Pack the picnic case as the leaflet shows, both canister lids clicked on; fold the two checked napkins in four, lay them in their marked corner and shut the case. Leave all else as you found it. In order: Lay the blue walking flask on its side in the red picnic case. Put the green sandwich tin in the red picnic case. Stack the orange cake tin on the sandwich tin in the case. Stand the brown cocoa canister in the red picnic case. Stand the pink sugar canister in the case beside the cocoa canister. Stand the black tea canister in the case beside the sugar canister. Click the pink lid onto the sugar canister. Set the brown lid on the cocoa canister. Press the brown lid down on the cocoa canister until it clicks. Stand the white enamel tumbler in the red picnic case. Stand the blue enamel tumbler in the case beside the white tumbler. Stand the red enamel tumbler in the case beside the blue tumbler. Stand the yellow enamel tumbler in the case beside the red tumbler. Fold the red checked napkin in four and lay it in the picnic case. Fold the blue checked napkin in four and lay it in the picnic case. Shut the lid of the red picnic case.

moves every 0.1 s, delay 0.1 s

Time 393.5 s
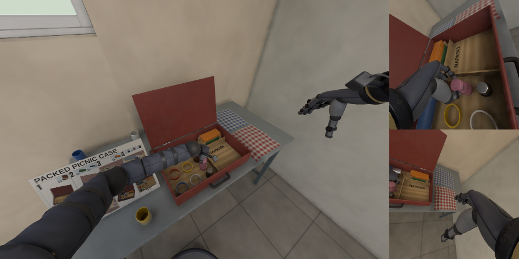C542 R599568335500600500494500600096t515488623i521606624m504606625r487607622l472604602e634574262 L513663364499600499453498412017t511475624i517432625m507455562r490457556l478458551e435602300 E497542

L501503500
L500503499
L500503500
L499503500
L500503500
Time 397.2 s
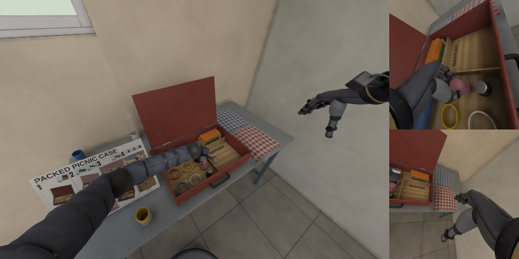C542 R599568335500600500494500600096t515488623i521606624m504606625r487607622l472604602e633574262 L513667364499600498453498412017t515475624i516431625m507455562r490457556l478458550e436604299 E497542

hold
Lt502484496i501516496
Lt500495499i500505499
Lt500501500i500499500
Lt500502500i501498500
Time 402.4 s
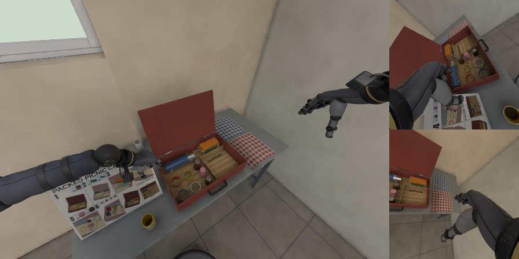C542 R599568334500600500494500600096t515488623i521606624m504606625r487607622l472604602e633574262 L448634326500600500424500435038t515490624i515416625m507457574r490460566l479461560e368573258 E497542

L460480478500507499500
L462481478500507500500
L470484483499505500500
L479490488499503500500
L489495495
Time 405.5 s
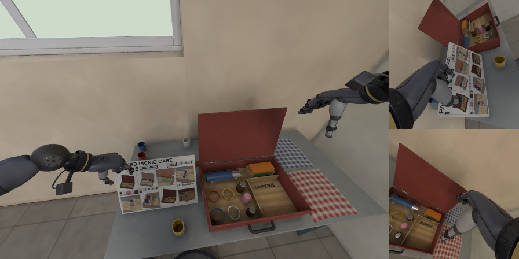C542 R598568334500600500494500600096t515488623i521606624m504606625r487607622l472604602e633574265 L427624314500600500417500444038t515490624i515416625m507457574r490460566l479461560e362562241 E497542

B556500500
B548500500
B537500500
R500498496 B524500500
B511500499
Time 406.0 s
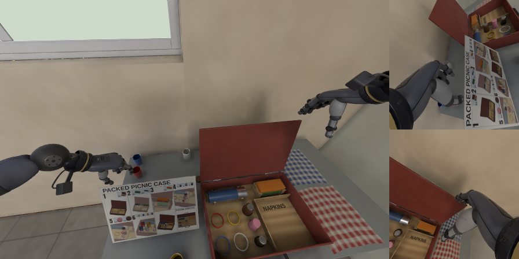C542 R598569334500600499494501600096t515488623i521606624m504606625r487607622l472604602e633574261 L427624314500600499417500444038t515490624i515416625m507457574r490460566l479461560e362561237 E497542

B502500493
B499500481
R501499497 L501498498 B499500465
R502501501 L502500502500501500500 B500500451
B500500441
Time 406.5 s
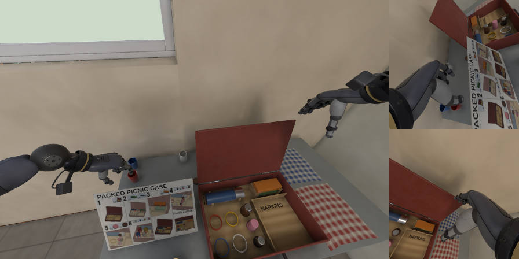C542 R599568335500600500495500600096t515488623i521606624m504606625r487607622l472604602e635574260 L427623315501600500417501444038t515490624i515416625m507457574r490460566l479461560e363562243 E497542

B500500433
L502499499 B500500429
R501499496 L501499498 B500500427
B500500429
B500500433
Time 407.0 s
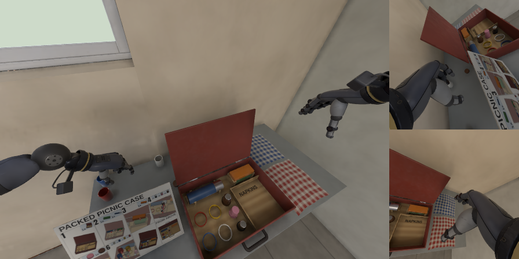C542 R599568334500600500495500600096t515488623i521606624m504606625r487607622l472604602e635574258 L428623315500600500417501444038t515490624i515416625m507457574r490460566l479461560e362562243 E497542

B500500441
R499500501 B500500452
L499500499 B500500466
R499499500 B500500480
R498499500
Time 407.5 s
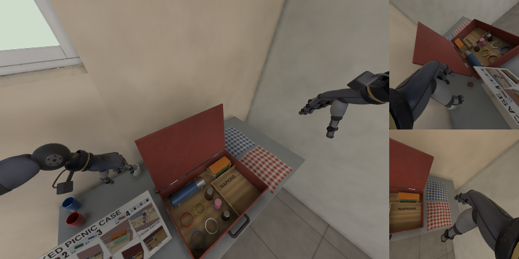C542 R599568334500600500494500600096t515488623i521606624m504606625r487607622l472604602e633574262 L427623315500600500417500444038t515490624i515416625m507457574r490460566l479461560e362562239 E497542

R497500501 L498500499
hold
hold
hold
hold
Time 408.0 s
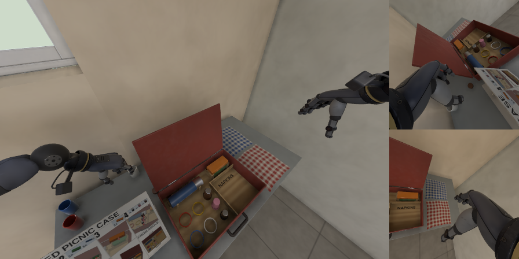C542 R598568335500600500494500600096t515488623i521606624m504606625r487607622l472604602e634574262 L427623315501600500417501444038t515490624i515416625m507457574r490460566l479461560e362562238 E497542

L497510503500501500500
L493522508500502500500
L489533513500503500500
L486540516500503500500
L486544517500503500500
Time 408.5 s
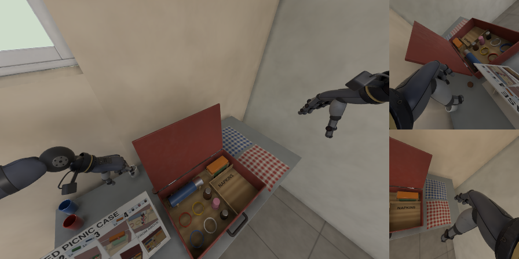C542 R598568335500600500494500600096t515488623i521606624m504606625r487607622l472604602e633574262 L424634319501600500415501447038t515490624i515416625m507457574r490460566l479461560e363566244 E497542

L489544517500503501500
L493544516501503501500
L497545516501502500500
L503545515500502500500
L509545515e515524525
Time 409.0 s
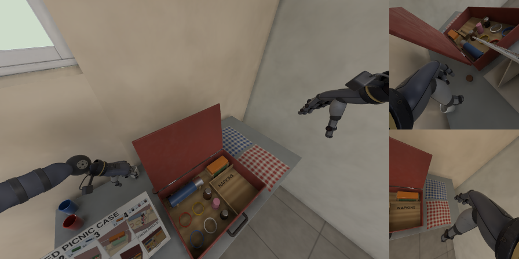C542 R598568335500600500494500600096t515488623i521606624m504606625r487607622l472604602e633574262 L420658328501600500413500451038t515490624i515416625m507457574r490460566l479461560e368579255 E497542

L516543515
L520541515
L523541512
L524540512
L524540510
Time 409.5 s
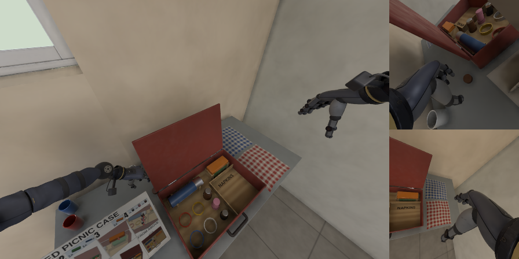C542 R598568335500600500494500600096t515488623i521606624m504606625r487607622l472604602e633574262 L428679334500600499412500452038t515490624i515416625m507457574r490460566l479461560e376591265 E497542

L522541507
L518540503
L513536499e522522507
L507526498
L502516499
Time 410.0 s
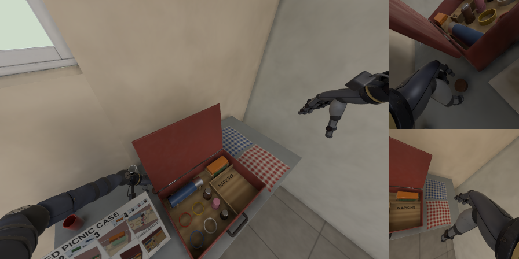C542 R598568335500600500494500600096t515488623i521606624m504606625r487607622l472604602e633574262 L439702337500600499412500452038t515490624i515416625m507457574r490460566l479461560e392607271 E497542

L500507500
hold
hold
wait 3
L500500501
hold
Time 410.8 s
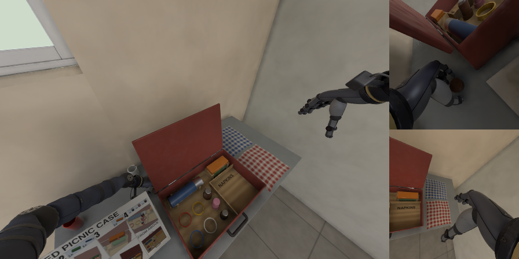C542 R598568335500600500494500600096t515488623i521606624m504606625r487607622l472604602e633574262 L439705337500600500412500452038t515490624i515416625m507457574r490460566l479461560e393608271 E497542

hold
hold
Lt500494500i500505500
hold
Li500505500
Lt500496500i500505500
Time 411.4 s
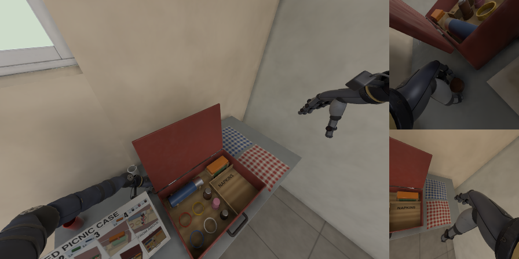C542 R598568335500600500494500600096t515488623i521606624m504606625r487607622l472604602e633574262 L439705338500600500412500452031t515485624i515421626m507457574r490460566l479461560e393608272 E497542

Lt500497500i500505500
Lt500497500i500505500
Lt500496500i500505500
Lt500496500i500505500
Li500504499
Lt501487498i501513497m500500498r500499498l500499498
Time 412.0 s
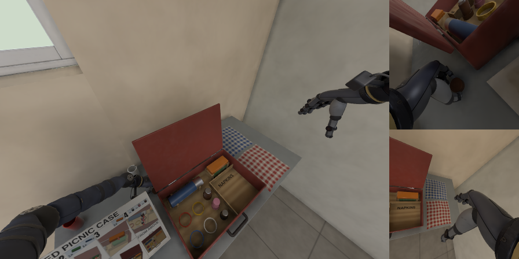C542 R598568335500600500494500600096t515488623i521606624m504606625r487607622l472604602e633574262 L439705338500600500412500452024t515481624i515427626m507457574r490460566l479461560e393608272 E497542

Lt502478495i503522494m500500497r500500497l501500497
Lt502474493i503524493m500500497r500500497l501500497
Lt502473492i503526492m500500497r500500497l501500497
Lt502474493m500500497r500500497
Lm500500497r500500497l500500498
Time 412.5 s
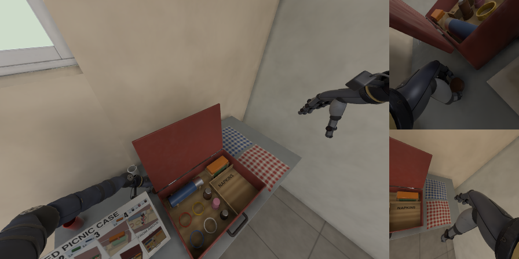C542 R598568335500600500494500600096t515488623i521606624m504606625r487607622l472604602e633574262 L439705338500600500412500452021t515479624i514429625m507457570r490460562l479461556e393608272 E497542

Lm500500497r500500497l500500498
hold
L499494500m500500497r500499497l500499498
L498483500
L492470500
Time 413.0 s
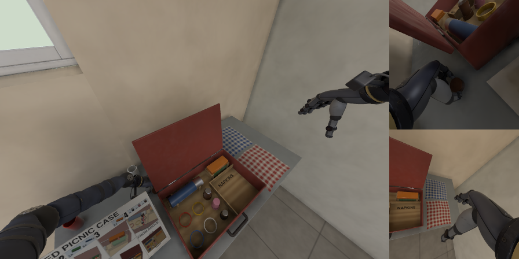C542 R598568335500600500494500600096t515488623i521606624m504606625r487607622l472604602e633574262 L439703338500600500412500452021t515479624i514429625m507457565r490460558l479460553e391606271 E497542

L484461498500501500500m500499498r500499499l500499499
L478457495e471469490
L477456492500500500500
L477457489m500499499r499499499l500499499
L477458486
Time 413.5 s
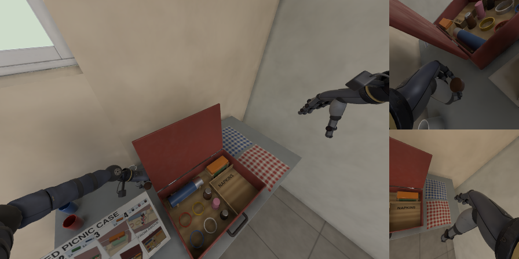C542 R598568335500600500494500600096t515488623i521606624m504606625r487607622l472604602e633574262 L430682335500600501412500452022t515479624i514429625m507456563r490459557l478459551e376590265 E497542

L479457485
L482456483
L489456482500498500500
L499456481500497500500
L509457480501496501500t501474492r500499500
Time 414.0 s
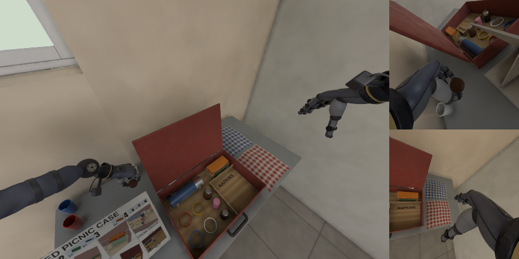C542 R598568335500600500494500600096t515488623i521606624m504606625r487607622l472604602e633574262 L421660327500600501413500451022t515479624i514429625m507455562r490458556l478458551e368578254 E497542

L518458481501495501500
L525461481501494501500
L530463483501494500500
L535468487501493500500
L541476492500493500500e503502515
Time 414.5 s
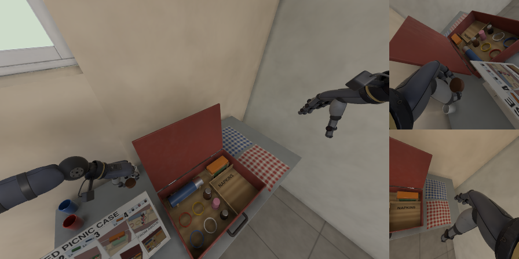C542 R598568335500600500494500600096t515488623i521606624m504606625r487607622l472604602e633574262 L433637317498600504418500442022t514479624i514429625m507455562r490457556l478458551e363568245 E497542

L546486500500492500500
L547497508499492499500
L548507512499493499500
L547514512499493499500
L545519510499493499500
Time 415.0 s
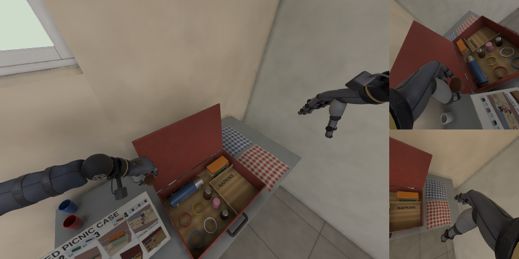C542 R598568335500600500494500600096t515488623i521606624m504606625r487607622l472604602e633574262 L455633318497600503426500433022t514479624i514429625m507455562r490457556l478458551e369576260 E497542

L544522508499493499500
L543525507500493499500e534531530
L541527507500493499500
L541528507500493500500
L541528507500494500500
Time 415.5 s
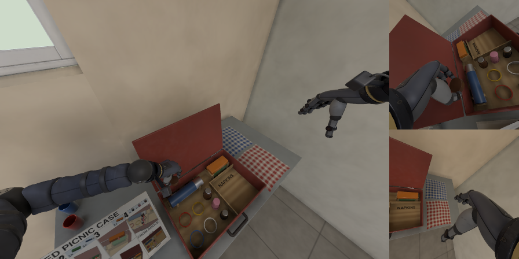C542 R598568335500600500494500600096t515488623i521606624m504606625r487607622l472604602e633574262 L479645323499600501435500424022t514479624i514429625m507455562r490457556l478458551e387594278 E497542

L541528506501494499500
L540528506500494499500
L540528506500493499500
L540529506500493500500e543522506
L540529506500494500500e543519504
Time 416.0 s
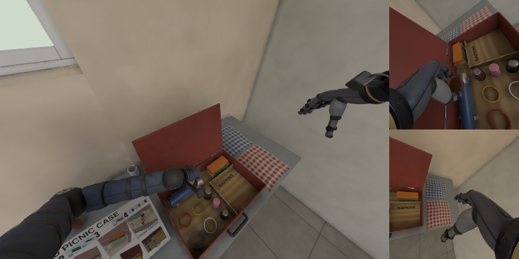C542 R598568335500600500494500600096t515488623i521606624m504606625r487607622l472604602e633574262 L503662327500600500446500416022t514479624i514429625m507455562r490457556l478458551e414612286 E497542

L538529506501494499500e542517501
L531530505501495499500
L520532504
L509528503500499500500
L503521501
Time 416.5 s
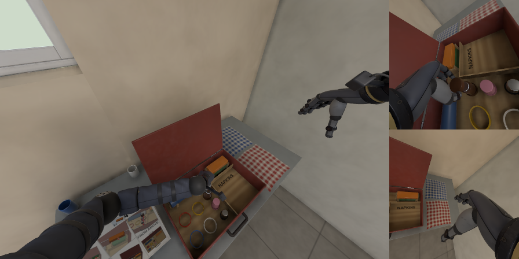C542 R598568335500600500494500600096t515488623i521606624m504606625r487607622l472604602e633574262 L519679330500600500453500412022t514479624i514429625m507455562r490457556l478458551e431619284 E497542

L500513501
L499506500
hold
hold
hold
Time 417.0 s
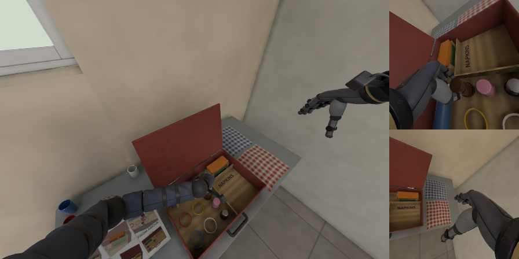C542 R598568335500600500494500600096t515488623i521606624m504606625r487607622l472604602e633574262 L520684330500600500453500412022t514479624i514429625m507455562r490457556l478458551e432620283 E497542

L499501500499500499500t503464487i506536486
L499502500498500499500t504460485i507539483
L498503500497500500500t505458484i507541482
L499503500
L500503500t508458483
L500503499t509458483
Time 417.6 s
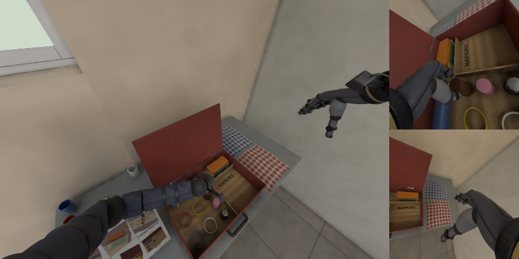C542 R598568335500600500494500600096t515488623i521606624m504606625r487607622l472604602e633574262 L519685330500600497453497412021t511478624i516429625m507455562r490457556l478458551e432620284 E497542

L500503500
L500503500
L500503500
L500503500
L500503500
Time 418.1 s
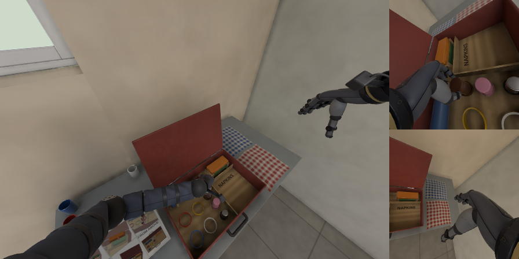C542 R598568335500600500494500600096t515488623i521606624m504606625r487607622l472604602e633574262 L519687330500600497453497412021t513478624i516429625m507455562r490457556l478458551e433620283 E497542

L500503500
L500503499
L500505499
L500506500
L499507500t509458483
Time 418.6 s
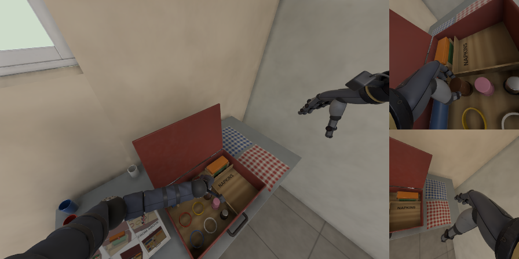C542 R598568335500600500494500600096t515488623i521606624m504606625r487607622l472604602e633574263 L519687331501600497453498412021t512478624i515429625m507455562r490457556l478458551e433621283 E497542

L500506499
L500507498
L500507498
hold
L501507499
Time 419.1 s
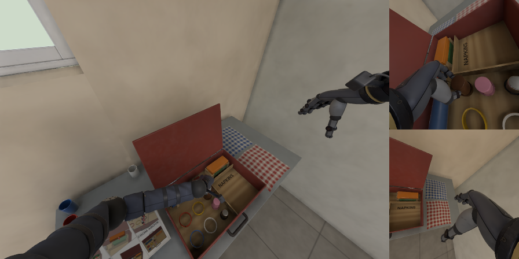C542 R599568335500600500494500600096t515488623i521606624m504606625r487607622l472604602e634574263 L519688331501600497453498412018t514476624i515431625m507455562r490457556l478458551e434621283 E497542

hold
hold
L500504498t504479494i503520494
L500502498t501500500i500501500
L501502499t500501500i500499500
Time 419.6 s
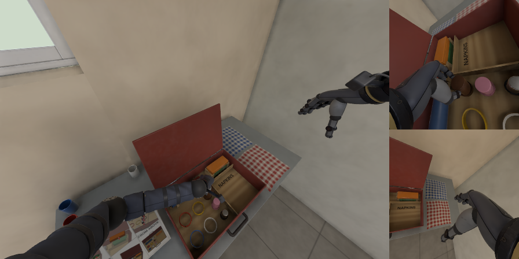C542 R599568335500600500494500600096t515488623i521606624m504606625r487607622l472604602e634574263 L519688331501600497453498412018t513476624i515431625m507455562r490457556l478458551e433621283 E497542

Lt500502500i500497500
L500502499t500502500i500497500
Lt501508500i500492500m500501503r500501502l500501501
Lt502513500i500488500m500501506r500503503l501503503
Lt502509500i500492500r500502506l500501504
